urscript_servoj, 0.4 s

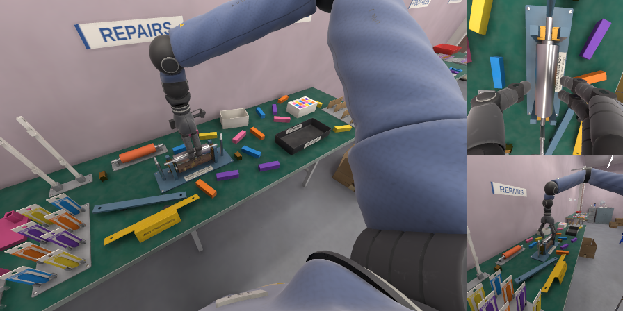R joints 117 25 -116 113 -68 17 -14, 688 -61 878, 0 0 -100, -99 -17 0, 52, tips 0 -38 177, 15 37 178, -15 36 178. Torso joints 552. Base. Camera 132 -34 1370, 66 -26 -71, -36 -93 0
servoj([2.0405, 0.4386, -2.0269, 1.9739, -1.1816, 0.2915, -0.2466])
rq_move(167)
set_thumb([0.000, -0.038, 0.177])
set_index([0.015, 0.037, 0.178])
set_middle([-0.015, 0.036, 0.178])
set_torso([0.552])
set_base([0.000, 0.000, 0.0000])

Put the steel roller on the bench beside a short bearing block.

servoj([2.0111, 0.4336, -2.0471, 1.9755, -1.1584, 0.2554, -0.2425])
rq_move(168)
set_middle([-0.015, 0.037, 0.178])
set_base([0.000, 0.000, 0.0002])
